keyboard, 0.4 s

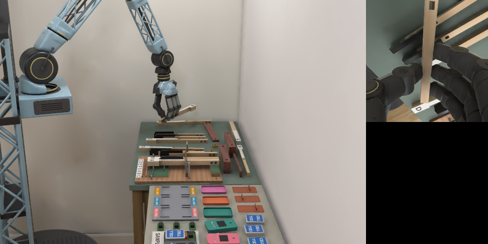R -77 710 2168, 6 100 -4, 84 -7 -54, 6, tips 0 -16 175, 30 14 178, 0 13 178, -30 13 178. Camera 833, 0 32 95, 100 0 0

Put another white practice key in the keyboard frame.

> d31 r4 s72 q21 x6
